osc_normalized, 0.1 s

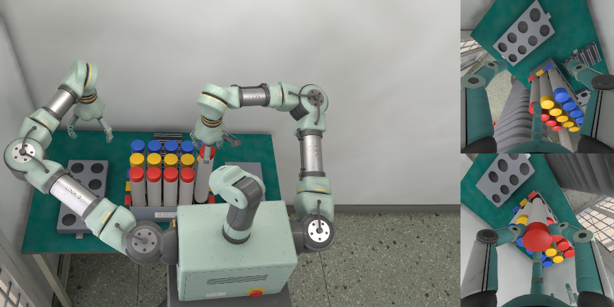R 372 29 1166, 0 0 -100, -33 94 0, 41, tips 0 -29 146, 24 14 146, -25 15 146. L 506 382 1120, 0 -1 -100, 98 -18 0, 109, tips 0 63 147, 54 -31 147, -54 -32 147. Base. Camera -426 190 2264, 57 -17 -80, -12 -99 12

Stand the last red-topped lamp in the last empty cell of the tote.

[0.000, -0.002, 0.000, 0.000, 0.000, 0.000, 0.63, 0.000, 0.000, 0.000, 0.000, 0.000, 0.000, 0.000, 0.000, 0.000, 0.004, 0.018, 0.004, 0.000, 0.000, 0.000, -0.56, 0.000, 0.000, 0.000, 0.000, 0.000, 0.000, 0.000, 0.000, 0.000, 0.000, 0.000, 0.000]
